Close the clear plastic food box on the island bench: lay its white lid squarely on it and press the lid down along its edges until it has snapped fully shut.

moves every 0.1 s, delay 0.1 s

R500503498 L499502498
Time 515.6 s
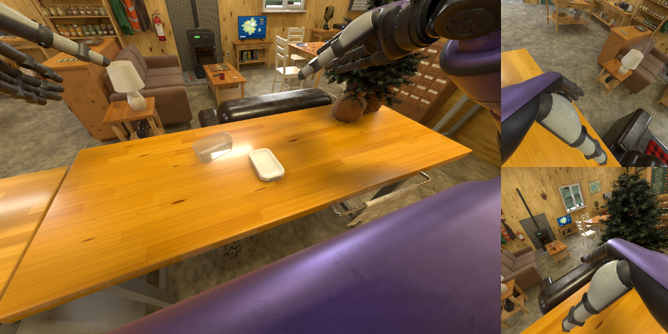C545 R555535401436563544552492585168t526481716i537683718m507683719r478684713l451681680e687558321 L379535377530568567595470488168t526519716i537318718m507317719r478316713l451319680e313517240

Ri499500500m500497500
Ri496500500m500466497r500482502l500496502 L503499498500500500500
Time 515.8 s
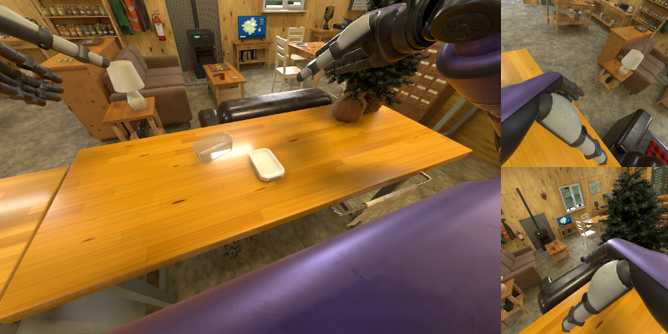C545 R554535401436562544552493585168t526481716i537683718m507683719r478684713l451681680e687558322 L379535377530568567595470488168t526519716i537318718m507317719r478316713l451319680e313517239

Ri493500500m501423474r501428489l503461511
Ri492500499m503408433r503398448l510407492
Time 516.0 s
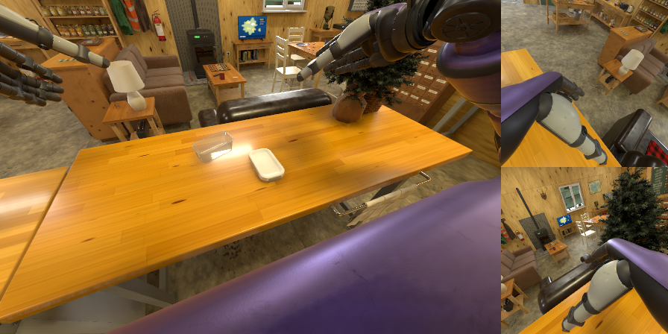C545 R554535401435562544552493585168t526482716i535682718m507671719r478679714l451679681e687558322 L379535377530568567595470488168t526519716i537318718m507317719r478316713l451319680e313517239

Ri494500499m503437427r504417408l513397443 L501499499
Rm503476451r503465422l508438421
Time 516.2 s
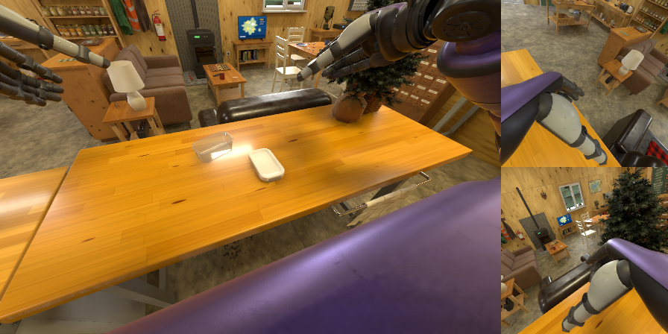C545 R554535401435562544551493585133t526481716i530681718m508600686r479605695l455628690e687558322 L379535377530568567595470488168t526519716i537318718m507317719r478316713l451319680e313517239

R502498498501500500500r501495462l502486441
Rm500499490l500501479
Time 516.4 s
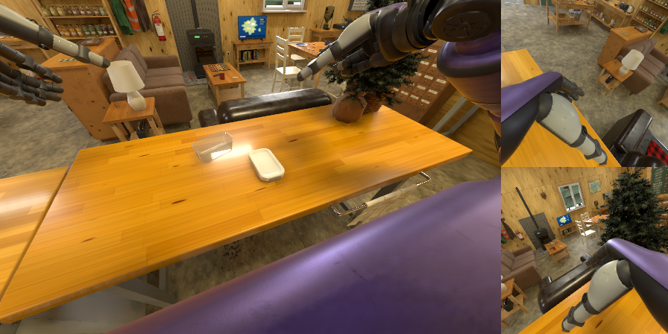C545 R554535401436562544552493585119t526481716i527677719m511577639r482570621l463565619e687558322 L379535377530568567595470488168t526519716i537318718m507317719r478316713l451319680e313517239

Ri500506498m500500492r501501497l502500496
Rl501500497
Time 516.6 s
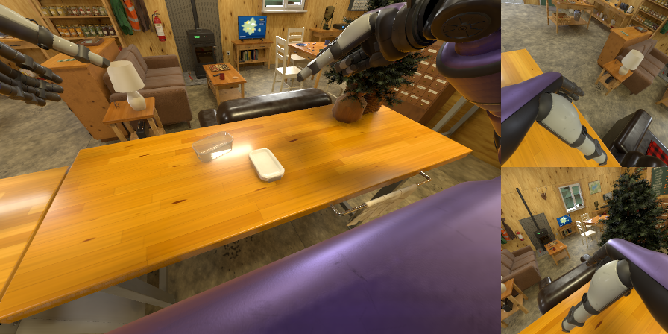C545 R554535401436562544552492585119t526481716i527676719m511576633r482570618l462567609e687558322 L379535377530568567595470488168t526519716i537318718m507317719r478316713l451319680e313517239

Rl500502495
hold
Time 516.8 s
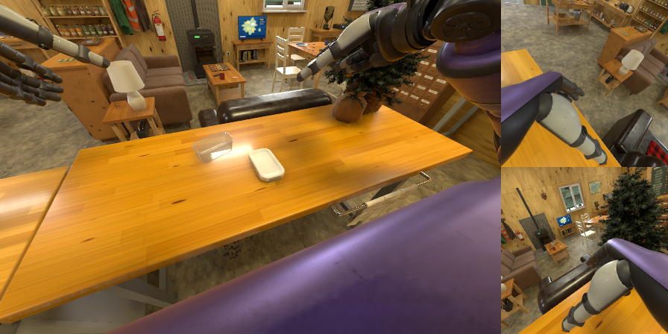C545 R554535401436562544552492585120t526481716i527678719m511576630r483571616l463567607e687558322 L379535377530568567595470488168t526519716i537318718m507317719r478316713l451319680e313517239

hold
R502499498
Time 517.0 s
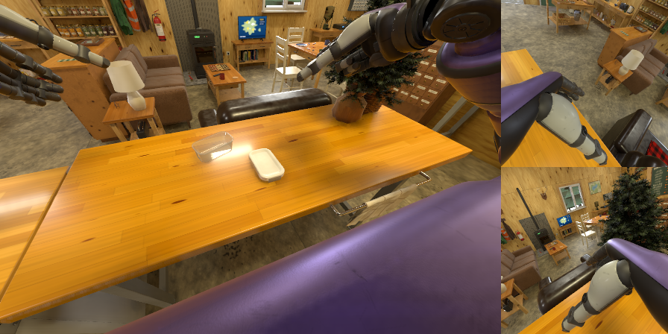C545 R554535401436562544552492585120t526481716i527679719m511576630r483571616l462568604e687558322 L379535377530568567595470488168t526519716i537318718m507317719r478316713l451319680e313517239

R501500498500499500500
R499502497500498498500
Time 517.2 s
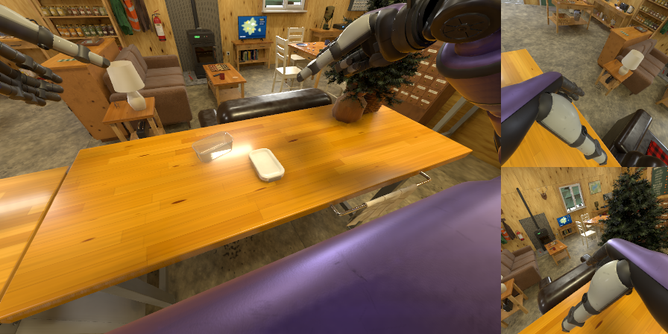C545 R554535401436562544551492585120t526481716i527679719m511576630r483571616l462568604e687558322 L379535377530568567595470488168t526519716i537318718m507317719r478316713l451319680e313517239

R497504496500496497500
R495505495499495496500
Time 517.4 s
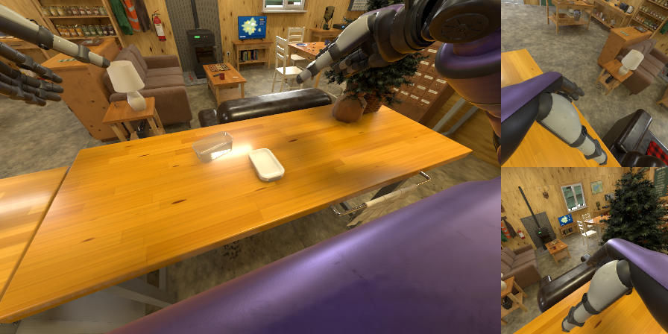C545 R553536401436564543549491586120t526481716i527679719m511576630r483571616l462568604e686558322 L379535377530568567595470488168t526519716i537318718m507317719r478316713l451319680e313517239

R494507495499494494500e480512523
R492509494500492493500e479512522
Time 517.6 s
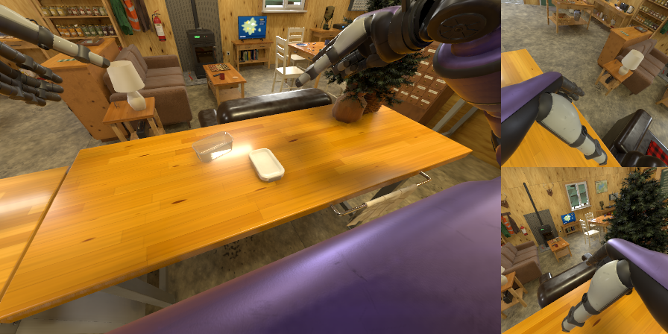C545 R552538400437567540545490589120t526481716i527679719m511576630r483571616l462568604e686559323 L379535377530568567595470488168t526519716i537318718m507317719r478316713l451319680e313517239

R490510492500491492500e480511522
R489512491500490491500e481511522
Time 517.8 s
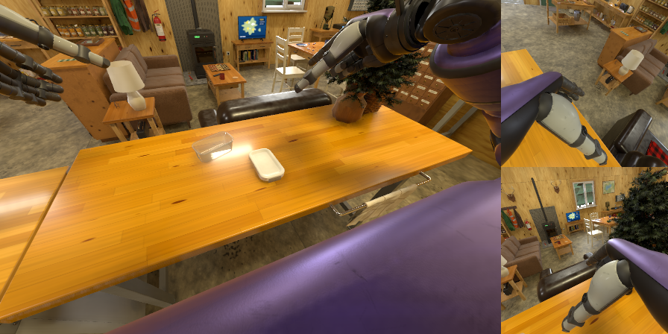C545 R550541398440571536539488591120t526481716i527679719m511576630r483571616l462568604e686558324 L379535377530568567595470488168t526519716i537318718m507317719r478316713l451319680e313517239

R488513491500488491500e480511521
R487514489500487490500e480512522
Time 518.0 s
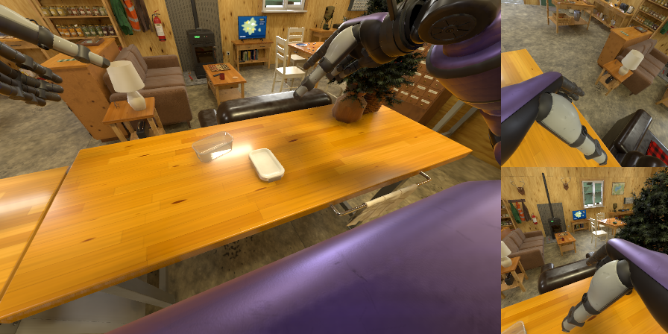C545 R547544397443576531531485594120t526481716i527679719m511576630r483571616l462568604e685557324 L379535377530568567595470488168t526519716i537318718m507317719r478316713l451319680e313517239

R487515488500486490500e478510522
R486516487500485489500e480510522
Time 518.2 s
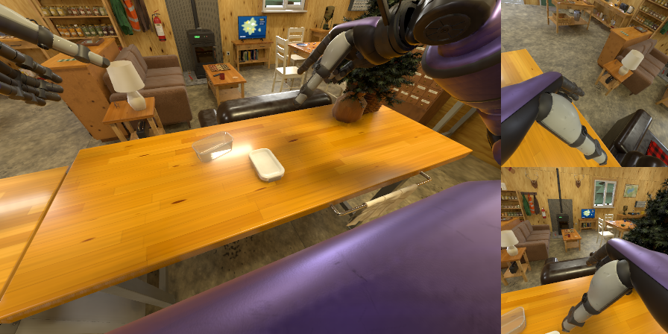C545 R545547395446580526523484596120t526481716i527679719m511576630r483571616l462568604e684557325 L379535377530568567595470488168t526519716i537318718m507317719r478316713l451319680e313517239

R486517487501484489500e480511521
R486518486501483489500e480510521
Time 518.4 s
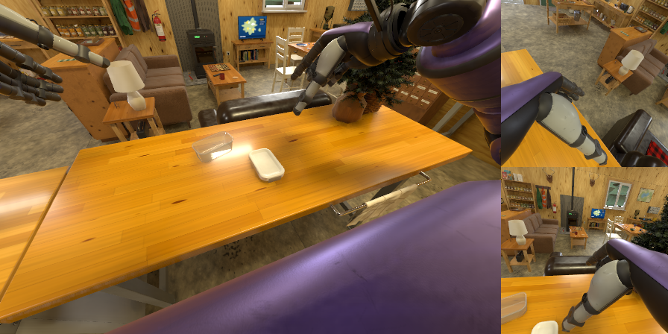C545 R541553391452586519507482598120t526481716i527679719m511576630r483571616l462568604e683556327 L379535377530568567595470488168t526519716i537318718m507317719r478316713l451319680e313517239

R487518485501482488500e480507521
R487517484502481488500e481506520
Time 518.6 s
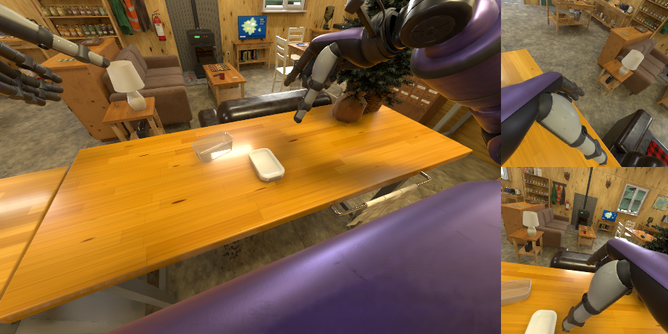C545 R539557388459590513492482598120t526481716i527679719m511576630r483571616l462568604e682556328 L379535377530568567595470488168t526519716i537318718m507317719r478316713l451319680e313517239

R487517483502480489500e482508519
R488517483503479490500e481508518
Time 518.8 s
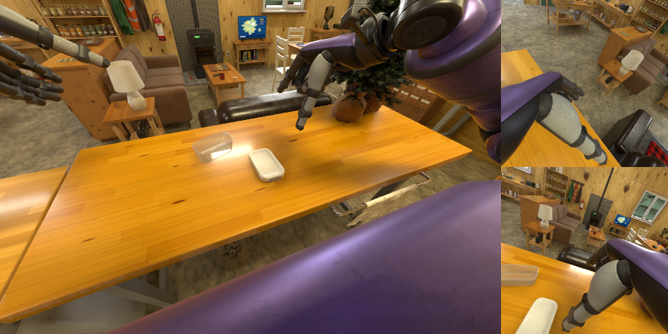C545 R536562385467594509476482595120t526481716i527679719m511576630r483571616l462568604e681555329 L379535377530568567595470488168t526519716i537318718m507317719r478316713l451319680e313517239

R489517484503479490500e483509518
R489516484503479491500e482506518
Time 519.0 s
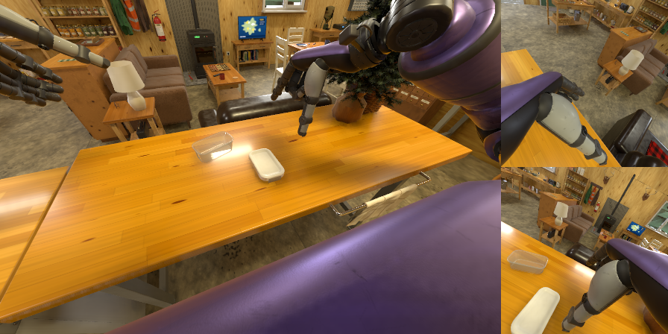C545 R534566382475597506459483590120t526481716i527679719m511576630r483571616l462568604e680554330 L379535377530568567595470488168t526519716i537318718m507317719r478316713l451319680e313517239

R489515484503479491500e481504519
R490514485504478492500e481504518
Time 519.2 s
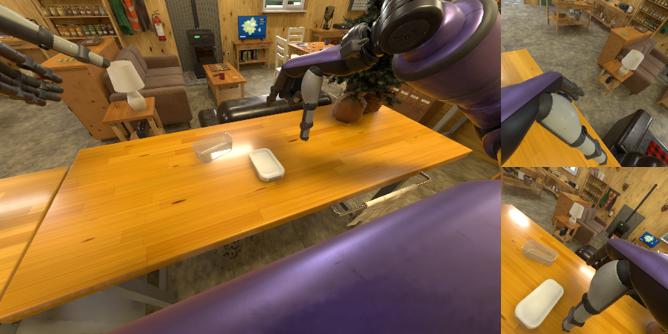C545 R533570379480598505447485584120t526481716i527679719m511576630r483571616l462568604e679554331 L379535377530568567595470488168t526519716i537318718m507317719r478316713l451319680e313517239

R491514486504478493500e482505517
R491514486504479494500e484505516
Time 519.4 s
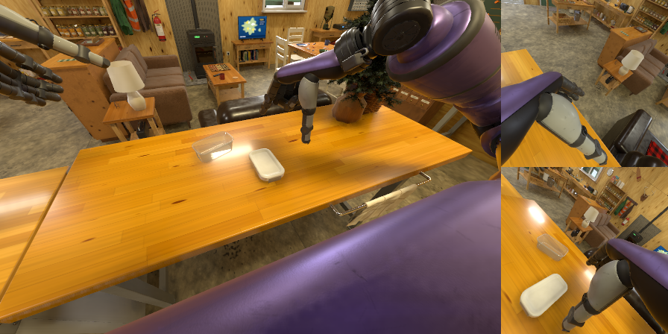C545 R530574376489599505429489570120t526481716i527679719m511576630r483571616l462568604e678552333 L379535377530568567595470488168t526519716i537318718m507317719r478316713l451319680e313517239

R491512487504479495500e484505516
R492511488504479496500e482504516
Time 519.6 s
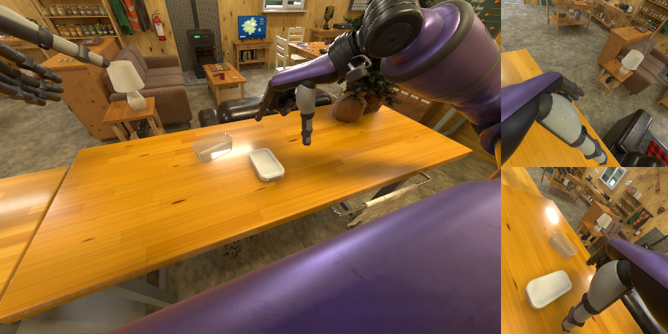C545 R529577374493600506421491561120t526481716i527679719m511576630r483571616l462568604e677551334 L379535377530568567595470488168t526519716i537318718m507317719r478316713l451319680e313517239

R493510489504480496500e483503516
R492509490505481497500e483503516
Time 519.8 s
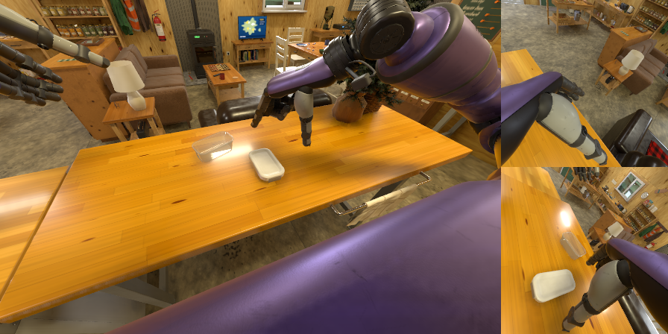C545 R528579372497600509412493546120t526481716i527679719m511576630r483571616l462568604e676550335 L379535377530568567595470488168t526519716i537318718m507317719r478316713l451319680e313517239

R492509490505482498500e482504516
R493508491504483498500e483503516
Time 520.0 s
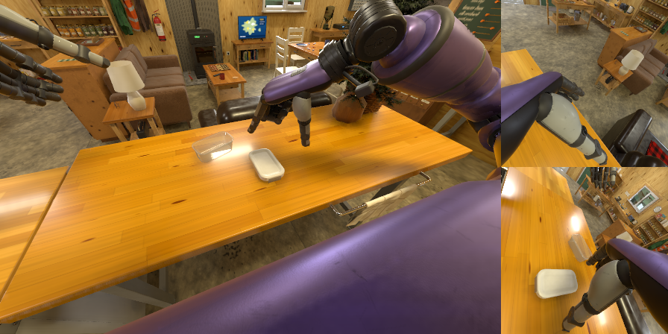C545 R526582370500599513404496529120t526481716i527679719m511576630r483571616l462568604e675549335 L379535377530568567595470488168t526519716i537318718m507317719r478316713l451319680e313517239

R494507493504483499500e482500515
R494506494504484499500e484502515
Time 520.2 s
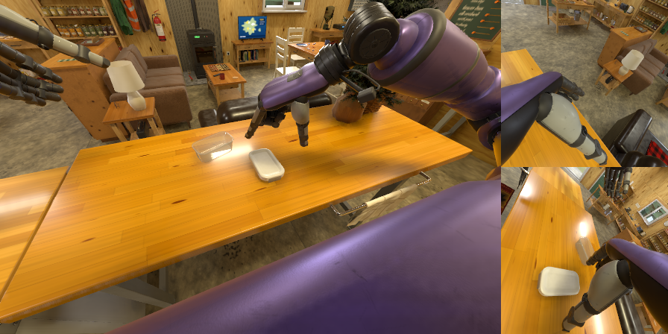C545 R524584369500599517401498516120t526481716i527679719m511576630r483571616l462568604e675548336 L379535377530568567595470488168t526519716i537318718m507317719r478316713l451319680e313517239

R493506494504485500500e484504515
R494505495504487500500e484503515
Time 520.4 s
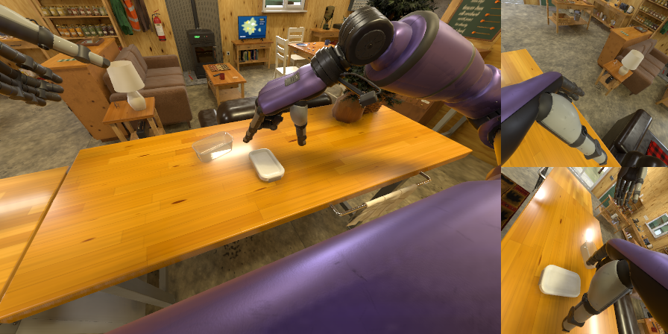C545 R523586368499598520400499503120t526481716i527679719m511576630r483571616l462568604e674547337 L379535377530568567595470488168t526519716i537318718m507317719r478316713l451319680e313517239

R494504496503488501500e483503515
R494503496503489501500e483502515
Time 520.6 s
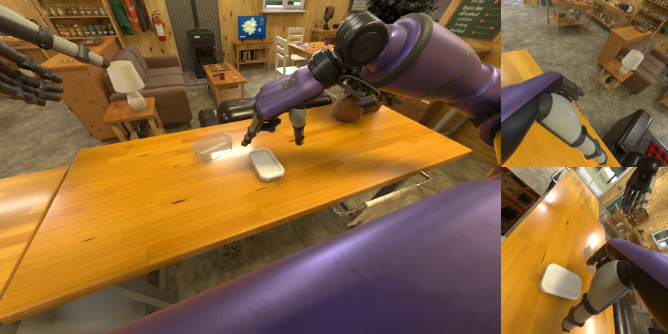C545 R521587367498597523400500493120t526481716i527679719m511576630r483571616l462568604e674545337 L379535377530568567595470488168t526519716i537318718m507317719r478316713l451319680e313517239

R495503496503490501500e483503515
R496503496503491501500e482503515
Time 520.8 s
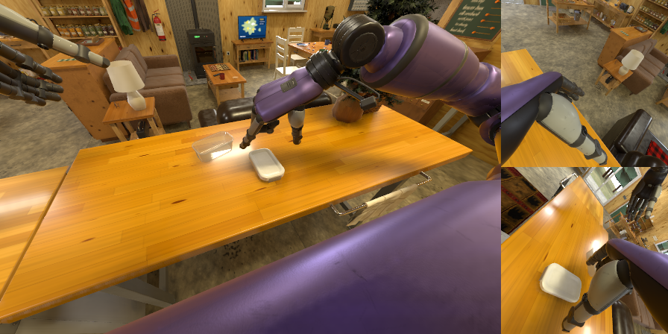C545 R520588367496597525401500484120t526481716i527679719m511576630r483571616l462568604e673545337 L379535377530568567595470488168t526519716i537318718m507317719r478316713l451319680e313517239

R496502497502493501500e481504516
R497502498502494501500e483504515
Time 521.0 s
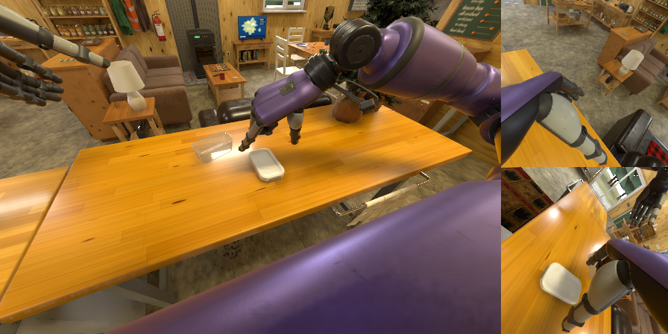C545 R519589367494596527403500477120t526481716i527679719m511576630r483571616l462568604e673544338 L379535377530568567595470488168t526519716i537318718m507317719r478316713l451319680e313517239

R498502498501495501500
R498500499501496501500
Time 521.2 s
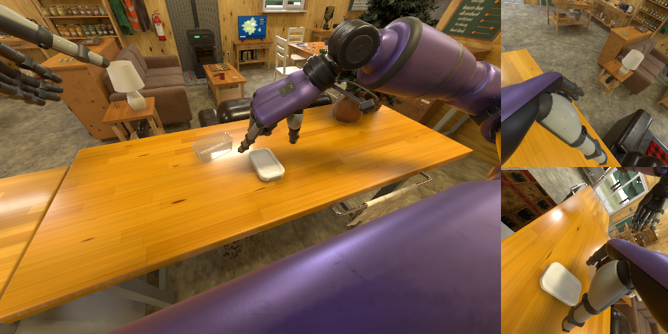C545 R518589366492596528404500473120t526481716i527679719m511576630r483571616l462568604e673543337 L379535377530568567595470488168t526519716i537318718m507317719r478316713l451319680e313517239

R498499498
R499500498500499500500
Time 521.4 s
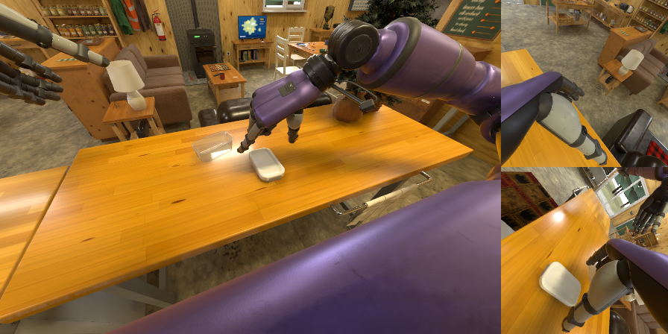C545 R517589367491595529405500470120t526481716i527679719m511576630r483571616l462568604e673543338 L379535377530568567595470488168t526519716i537318718m507317719r478316713l451319680e313517239

hold
hold
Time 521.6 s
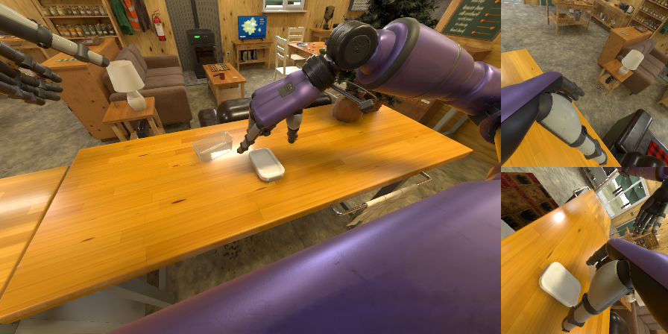C545 R517589366491595529405500470120t526481716i527679719m511576630r483571616l462568604e673543338 L379535377530568567595470488168t526519716i537318718m507317719r478316713l451319680e313517239

hold
hold
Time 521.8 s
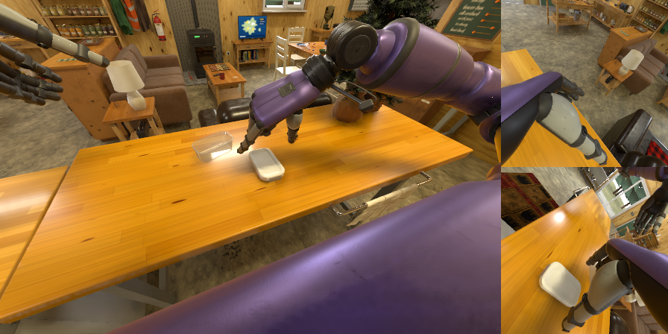C545 R517589366491595528405500470120t526481716i527679719m511576630r483571616l462568604e673543338 L379535377530568567595470488168t526519716i537318718m507317719r478316713l451319680e313517239

hold
hold
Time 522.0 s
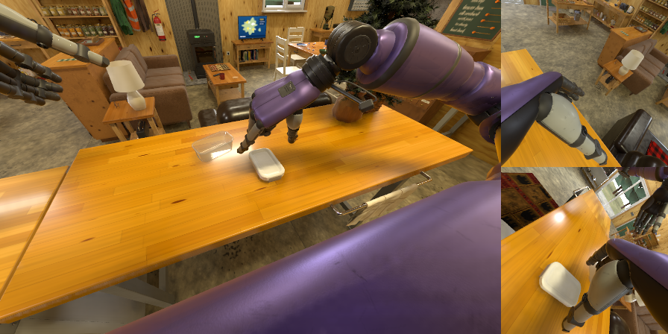C545 R517589366491595529405500470120t526481716i527679719m511576630r483571616l462568604e673543338 L379535377530568567595470488168t526519716i537318718m507317719r478316713l451319680e313517239

R500498498
R500498497
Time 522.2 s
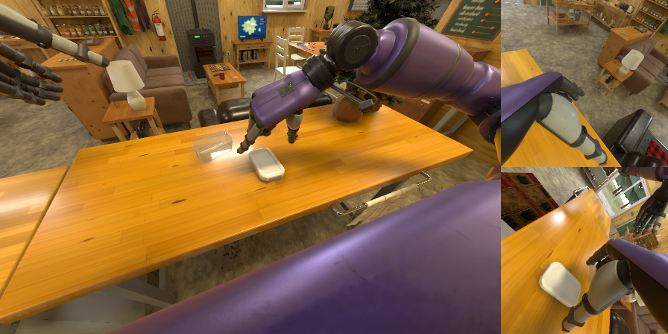C545 R517589366491595528405500470120t526481716i527679719m511576630r483571616l462568604e673543338 L379535377530568567595470488168t526519716i537318718m507317719r478316713l451319680e313517239

hold
hold
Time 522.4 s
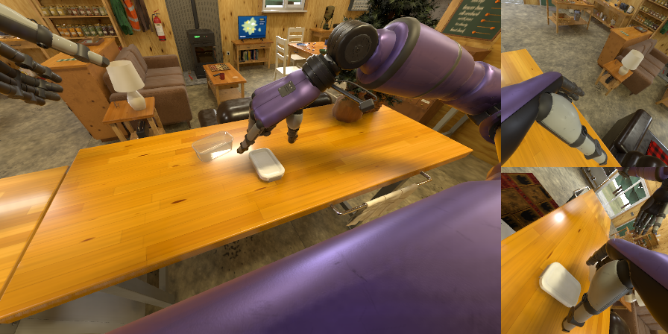C545 R517589366491595528405500470120t526481716i527679719m511576630r483571616l462568604e673543338 L379535377530568567595470488168t526519716i537318718m507317719r478316713l451319680e313517239

hold
R499507495500499500500t500508502i500490501e484505514
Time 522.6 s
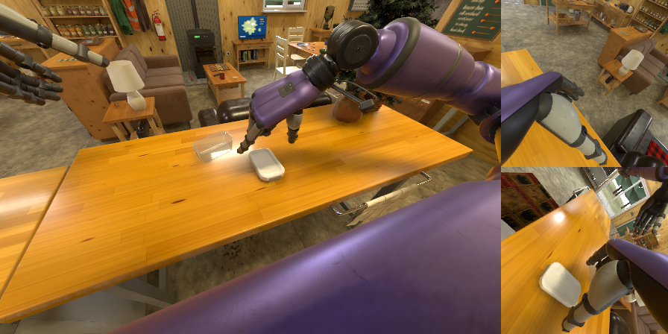C545 R517589366491595529405500470120t526481716i527679719m511576630r483571616l462568604e673543338 L379535377530568567595470488168t526519716i537318718m507317719r478316713l451319680e313517239

R499517491500498500500t500511502i500486501
R499529491500497500500t500514501i500488500
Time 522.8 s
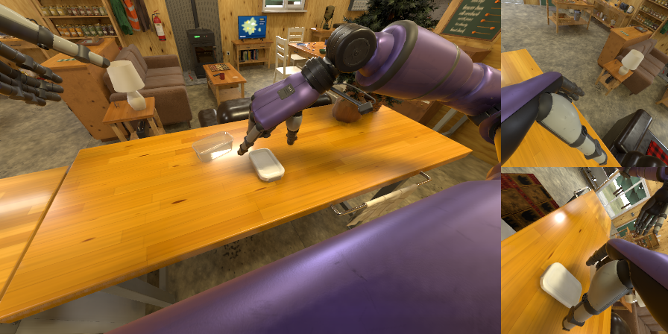C545 R517592365491595528405500469111t527486717i527672720m511576630r483571616l462568604e673544338 L379536377530568567595470488168t526519716i537318718m507317719r478316713l451319680e313518239

R500536494t500511500i500490500
R500533497500498501500t499509500i499489500
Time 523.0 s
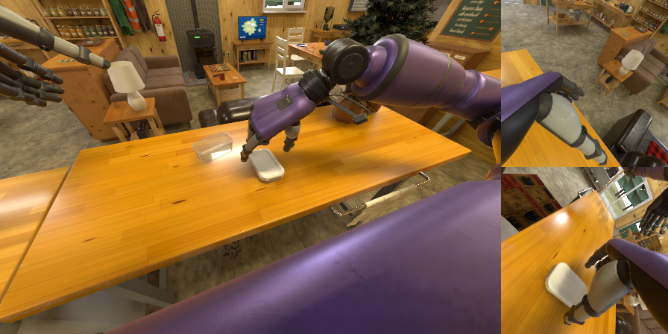C545 R517597364491595528405501467101t527493718i527665720m511576630r483571616l462568604e673546338 L379536377530568567595470488168t526519716i537318718m507317719r478316713l451319680e313518239

R501525498t500510500i500489500
R501516498t500510500i500497500
